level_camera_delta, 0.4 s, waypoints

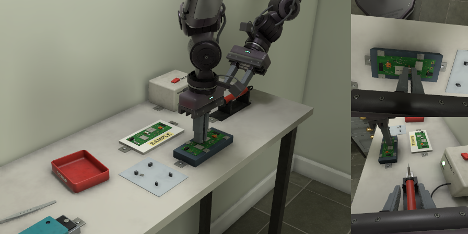R 161 488 1126, -51 63 -58, -75 1 66, 36. L 65 520 911, 0 100 0, -65 0 -76, 5. Base. Camera 1358, 1 46 89, 100 -1 0

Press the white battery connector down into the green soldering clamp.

R500500500 L501504499500500500501
